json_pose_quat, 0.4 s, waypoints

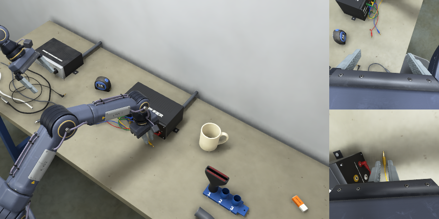R 641 -330 30, 8 -15 -98, -97 20 -11, 16. L 502 78 236, 17 -59 -79, -96 -28 0, 110. Camera -52 -854 1233, 55 36 -76, 58 -81 3
{"right": {"position": [0.641, -0.330, 0.030], "rotation": [0.017, 0.625, -0.776, 0.085], "gripper": 0.016}, "left": {"position": [0.502, 0.078, 0.236], "rotation": [0.194, 0.758, -0.566, 0.260], "gripper": 0.110}}

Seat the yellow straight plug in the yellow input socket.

{"right": {"position": [0.642, -0.332, 0.014], "rotation": [0.018, 0.622, -0.778, 0.085]}, "left": {"position": [0.503, 0.078, 0.236]}}
